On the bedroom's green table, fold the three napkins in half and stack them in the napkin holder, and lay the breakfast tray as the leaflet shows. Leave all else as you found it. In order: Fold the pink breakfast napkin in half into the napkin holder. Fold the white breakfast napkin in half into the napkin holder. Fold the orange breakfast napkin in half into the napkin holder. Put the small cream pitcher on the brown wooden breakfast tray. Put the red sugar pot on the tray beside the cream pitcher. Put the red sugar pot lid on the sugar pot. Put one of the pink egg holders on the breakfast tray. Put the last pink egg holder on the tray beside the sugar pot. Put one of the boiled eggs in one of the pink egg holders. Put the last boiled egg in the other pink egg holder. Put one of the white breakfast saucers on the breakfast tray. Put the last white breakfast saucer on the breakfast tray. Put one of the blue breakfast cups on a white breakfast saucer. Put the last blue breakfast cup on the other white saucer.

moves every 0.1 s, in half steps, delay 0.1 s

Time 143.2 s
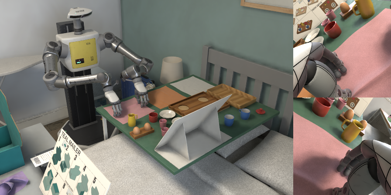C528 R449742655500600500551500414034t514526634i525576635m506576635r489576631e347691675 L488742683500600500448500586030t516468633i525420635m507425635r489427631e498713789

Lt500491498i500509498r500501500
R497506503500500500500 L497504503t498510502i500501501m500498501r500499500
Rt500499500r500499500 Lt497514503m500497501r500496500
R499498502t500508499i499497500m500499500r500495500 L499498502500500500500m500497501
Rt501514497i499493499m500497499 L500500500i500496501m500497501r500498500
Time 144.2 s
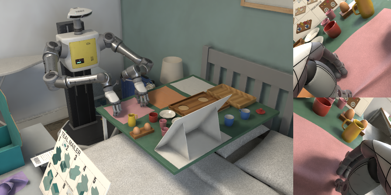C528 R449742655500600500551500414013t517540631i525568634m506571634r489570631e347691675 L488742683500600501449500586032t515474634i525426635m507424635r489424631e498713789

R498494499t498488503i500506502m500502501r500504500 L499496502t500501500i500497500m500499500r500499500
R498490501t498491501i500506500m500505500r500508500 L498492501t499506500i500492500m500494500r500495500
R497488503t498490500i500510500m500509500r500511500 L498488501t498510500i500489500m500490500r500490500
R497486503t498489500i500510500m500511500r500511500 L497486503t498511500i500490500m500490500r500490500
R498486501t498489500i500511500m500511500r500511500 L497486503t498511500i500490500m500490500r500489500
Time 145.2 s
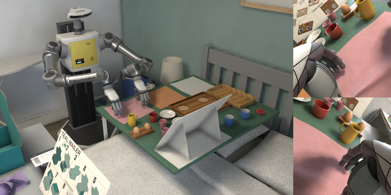C528 R448738655500600500551500414069t512508634i525593635m506594635r489594631e347689674 L488738684500600501449499586069t512492634i525407636m507407636r489406632e499711788

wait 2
R498502501
R498510501502502501500 L500504500
R498516501 L500508500
R499518502 L498508501
R499516502 L498506501500502500500
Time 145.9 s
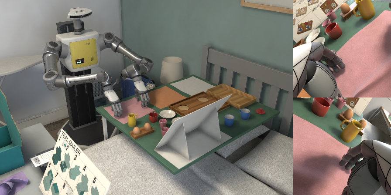C528 R448741655499600501551501414069t512508634i525593635m506594635r489594631e347691674 L488740684500600501449499586069t512492634i525407636m507407636r489406632e499712788

R499512504
R497512503 L499502502
R497510503
R498508501 L500502500
Rm501500501 L500502500
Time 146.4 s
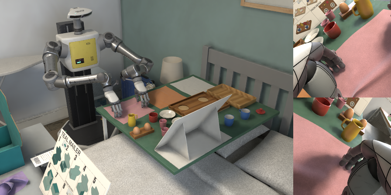C528 R448742655500600500551500414069t512508634i525593635m506594634r489594631e347691674 L488741684500600501449499586069t512492634i525407636m507407636r489406632e499712789

hold
R497506503i500501500 L498502501
Rt500500499m500501501
Rm500500502 Lt500500499
L499500502
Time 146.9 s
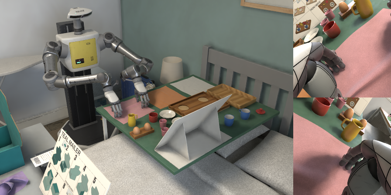C528 R448742655500600500551500414069t512508634i525594635m506594635r489594631e347691674 L488741684500600501449499586069t512492634i525407636m507407635r489406631e498713789

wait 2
Rt500500501 L500500500
L500502500
Rm501501501 Lt500500501
L499504502
Lm499499500
R499508502
Li500499500
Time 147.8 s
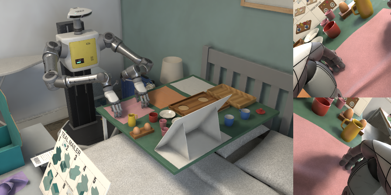C528 R448742655500600500550500414069t512508634i525594635m507593635r489594631e347691674 L488742684500600500449500586069t512492634i525407635m507406635r489406631e498713789

Rm500501501
Ri500499500m500499501r500499500 L500504500t500501500i500501500m500501501r500501500
Rt501503500i500495500m500495500r500496500 Lt500497500i500504500m500504501r500504500
Rr500495500 Li500505500m500505500r500505500
Rt501504500i500495500m500495500r500495500 Li500505500m500505500r500505500
Rt501504500i500495500m500500501r500495500 Lt501497500i500505500m500505500r500505500
Ri500495500r500495500 Lr500505500
Rt501504500i500495500r500495500 Lt501496500i500505500m500505500r500505500
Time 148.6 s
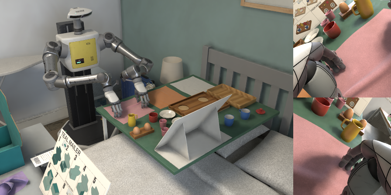C528 R449742655500600500551500414061t512512634i525587635m506592635r489587631e347691674 L488742683500600500449500586062t512488634i525411636m507409635r489413632e498713789

Rt501504500i500495500r500495500 Lt501496500i500505500r500505500
Rt501504500i500495500r500495500 Lt501496500i500505500m500505500r500505500
Rt501504500i500495500r500495500 Lt501496500i500505500r500505500
Rt501504500i500495500r500495500 L497506503t501496500i500505500m499505500r500505500
Rt501504500i500495500r500495500 Lt501496500i500505500m499505500r500506500
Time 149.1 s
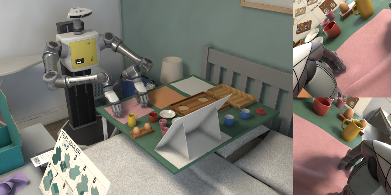C528 R449742655500600500551500414054t513517634i525582636m506593635r489579632e347691674 L488742683500600500449500586053t513483634i525414636m507412635r489421632e498713789

Rt501504500i500494500r500495500 L497504503t501496500m500505500r500505500
Rt501504500i500494500r500495500 Lt501496500i500501500m500505500r500506500
Rt501504500i500498500r500495500 Lt501496500m500505500r500506500
Rt501504500r500495500 Lt501496500m500505500r500506500
Rt501504500r500495500 Lt501496500m500505500r500506500
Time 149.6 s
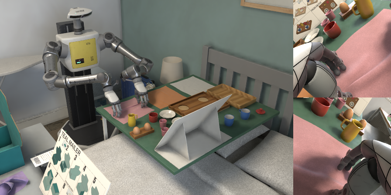C528 R449741655500600500550500414047t514524634i525581636m506592636r489571632e347691674 L488742684500600500449500586046t514477634i525413636m507417635r489431632e498713789

Rt501504500r500494500 Lt501496500m500506500r500506500
Rr500494500 Lt501496500m500501500r500506500
Rt501503500r500494500 Lt501496500r500506500
Rt501503500r500494500 Lt501496500r500506500
Rt501503500r500494500 Lt501496500r500506500
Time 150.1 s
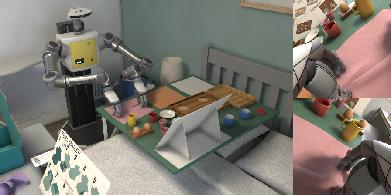C528 R449741655500600500550500414042t515529634i525581636m506592636r489562632e347691674 L488742684500600500449500586040t515472634i525414636m507417636r489440632e498713789

Rt501503500r500494500 Lt501496500m500501500r500506500
Rt501503500r500494500 Lt501496500r500506499
Rt500503500r500494500 Lt501496500
Rt500503500 Lt501495500
Rt500503500 Lt501494500m500501500
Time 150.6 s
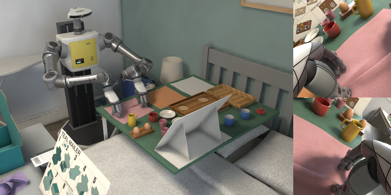C528 R448741655500600500550500414038t516533634i525581636m506592636r489553632e347691674 L488742684500600500449500586037t515469635i525414636m507417636r489449631e498713789

R497510503t500503500 Lt501493500
Rt500503500 Lt501492499
Rt501503500 Lt502485496i499507499m500504499r500481501
Rt501503500 L500504500t503470488i498517497m500509497r500474500
Rt501504500 Lt505459479i498523494m500513496r500479500
Lt503471484i499521495m500511497
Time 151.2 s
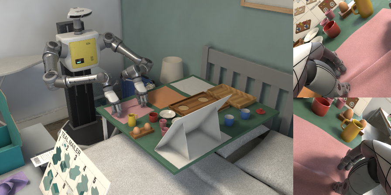C528 R448741655500600500551500414034t516536635i525581636m506593636r489551632e347691674 L488742684500600501449499586005t520445629i524425634m507424634r489428631e498713789

R497508503t501505500 L498500499t500486493r500499500
Rt501512496i499491498m500496499r500522501 L498500499t500489494i499512497m500504500r500502500
R500500500500500500500t503527489i499483496m500490499r500528500 L499498502t495523510i500496502m500495504
Rt505537480i498477493m500485497 L499500502t496520510i500499502m500498504r500505500
Rt503527484r500509499 Lt497516509i501500502m500500503r500505500
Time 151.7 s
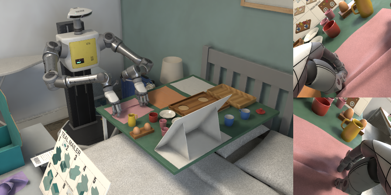C528 R449742655500600500551500414006t520556628i524568633m506587635r489574632e347691674 L488742684500600501449499586000t520445629i524430634m507430634r489426631e498713789

R497498503t501518489i498486495m500492498r500500499 Li501501501m500503501r500505500
Rt501516491i498484495m500496500 Lt500498500i500503500m500505500r500505500
Rt501516491r500498500 Lt501496500i500504500m500506500r500505500
Rt501517490i499482494m500498500r500498500 Li500504500r500505500
Rt496480508i501503501m500503502r500499500 Li500504501m500506500r500505500
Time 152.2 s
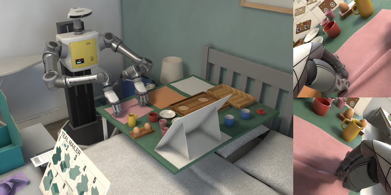C528 R448742655500600500551500414000t521562626i524569634m506576633r489576631e347691674 L488742684500600501449499586003t518453635i525433635m507434636r489434631e498713789

Rt497484508i500500501m500500502r500496500 Li500504500m500501499r500505500
Ri499499501m500499502r500495500 Li500505500r500505500
Rt499497502i500498501m500497501r500495500 L497504503i500507500r500505500
Rt500501501i500496500m500496500r500495500 Lt501489495i499508497m500504499r500503500
Rt500503501i500495500m500495500r500495500 Lt503474488i497516493m499509497
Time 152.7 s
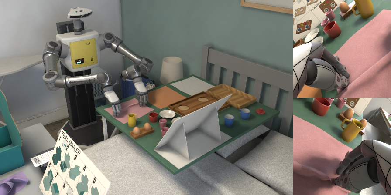C528 R448741655500600500551500414008t518548634i525568635m506575635r489570631e347691674 L488741684500600500449500586000t518450635i526437637m507436635r489442631e498713789

Ri500495500m500495500r500495500 Lt505462478i496523488m499513495
Ri500496500m500495500r500495500 Lt504466480
R500498500i500495500m500495500r500495500 L501502502t504468481
R500494500i500494500m500495500r500495500 L501498502t504469481m500503499
R499488502i500494499m500495500r500495500 L501494502t504468481m500502499
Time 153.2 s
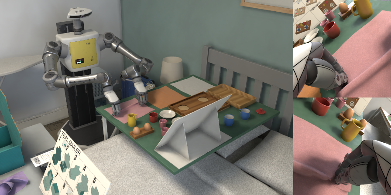C528 R448741655500600501551500414000t518549635i525562636m506567635r489562631e347691674 L488741684500600501449499586000t520443632i519434636m506447631r489443631e498713789

R499484502t500499499i500496499m500492500 L501486502t504469481
R498482501t498489500i499501499m500497500r500502500 L499482502t502478487i503523491m500497500r500496500
R498482501t498489499i500505500m500502500r500506500 L498482501t497506499i505506497m501489502r500490500
R498482501t498488499i500509500m500508500r500509500 L497484503t495530502i503488499m501476504r500478500
R498484501t498489499i500511500m500510500r500510500 L497484505t494538502i501484500r500483500
